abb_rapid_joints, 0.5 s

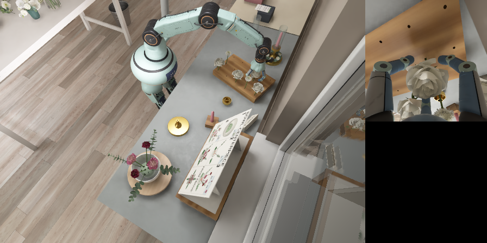R joints -14 53 63 -2 58 86, 617 158 89, 0 0 -100, 33 -94 0, 57, tips 0 -37 146, 31 18 146, -31 18 146. Torso joints 303. Base. Camera 760 -884 1236, -30 40 -87, 87 49 -7
MoveAbsJ [-14.2,53.3,63.2,-1.8,58.2,85.9], vmax, fine, tool0;
g_MoveTo 56.5;
Set_thumb [0.0,-36.5,146.3];
Set_index [31.3,18.2,146.2];
Set_middle [-31.4,17.8,145.8];
Set_torso [303.4];
Set_base [0.0,0.0,0.0];

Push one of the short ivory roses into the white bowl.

MoveAbsJ [-14.1,54.2,63.3,-1.8,57.2,85.9], vmax, fine, tool0;
g_MoveTo 44.8;
Set_thumb [0.0,-31.5,146.5];
Set_index [26.7,15.3,146.3];
Set_middle [-26.0,15.5,146.6];
